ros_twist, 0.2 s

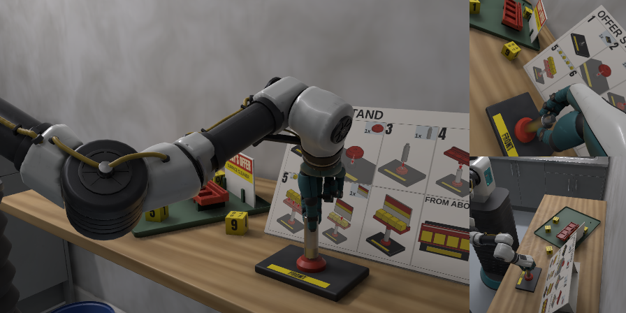R 496 -505 105, 0 -1 -100, 85 53 0, 16, tips 15 31 125, 25 63 126, 6 62 125, -10 43 56, -22 41 51. Base. Camera -182 -928 424, 73 64 -25, 65 -76 -4

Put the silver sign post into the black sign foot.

twist: {linear: {x: -0.001, y: 0.002, z: 0.000}, angular: {x: 0.01, y: 0.00, z: -1.53}}
gripper: {position: 0.002}
thumb: {thumb_x: 0.000, thumb_y: 0.000, thumb_z: 0.000}
index: {index_x: 0.000, index_y: 0.000, index_z: 0.000}
middle: {middle_x: 0.000, middle_y: 0.000, middle_z: 0.000}
ring: {ring_x: 0.000, ring_y: 0.000, ring_z: 0.000}
little: {little_x: 0.000, little_y: 0.000, little_z: 0.000}
cmd_vel: {linear: {x: 0.000, y: 0.000}, angular: {z: 0.00}}
